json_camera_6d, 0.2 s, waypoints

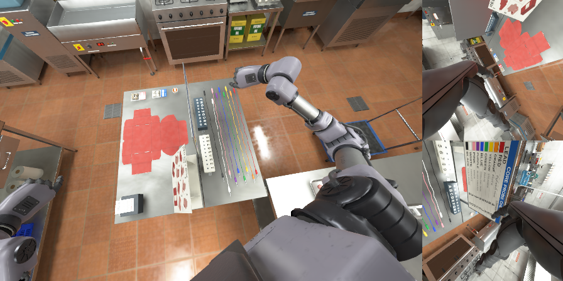R 138 -294 640, -9 -63 77, -90 38 20, 70, tips 15 -12 123, 26 104 125, 5 44 75, -11 39 67, -27 38 61. L -573 159 463, -77 -19 60, -59 57 -57, 71, tips 15 12 123, 26 -104 124, 5 -44 74, -11 -40 66, -27 -37 59. Base. Head -34 69. Camera 1058, 0 -36 -93
{"right": {"position": [0.138, -0.294, 0.640], "rotation": [0.420, 0.681, 0.600, -0.903, 0.380, 0.201], "gripper": 0.070, "thumb": [0.015, -0.012, 0.123], "index": [0.026, 0.104, 0.125], "middle": [0.005, 0.044, 0.075], "ring": [-0.011, 0.039, 0.067], "little": [-0.027, 0.038, 0.061]}, "left": {"position": [-0.573, 0.159, 0.463], "rotation": [0.236, 0.797, 0.556, -0.587, 0.573, -0.571], "gripper": 0.071, "thumb": [0.015, 0.012, 0.123], "index": [0.026, -0.104, 0.124], "middle": [0.005, -0.044, 0.074], "ring": [-0.011, -0.040, 0.066], "little": [-0.027, -0.037, 0.059]}, "base": [0.000, 0.000, 0.000], "head": [-0.601, 1.201]}

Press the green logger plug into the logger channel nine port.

{"right": {"position": [0.137, -0.288, 0.648], "rotation": [0.439, 0.684, 0.583, -0.889, 0.423, 0.173], "gripper": 0.060, "thumb": [0.015, -0.005, 0.124], "index": [0.025, 0.093, 0.126], "middle": [0.005, 0.044, 0.074], "ring": [-0.011, 0.039, 0.066], "little": [-0.027, 0.037, 0.059]}, "left": {"position": [-0.573, 0.159, 0.463], "rotation": [0.236, 0.797, 0.556, -0.587, 0.573, -0.571], "gripper": 0.072, "thumb": [0.015, 0.012, 0.123], "index": [0.026, -0.104, 0.124], "middle": [0.005, -0.044, 0.074], "ring": [-0.011, -0.039, 0.066], "little": [-0.027, -0.037, 0.059]}, "base": [0.000, 0.000, 0.000], "head": [-0.600, 1.201]}
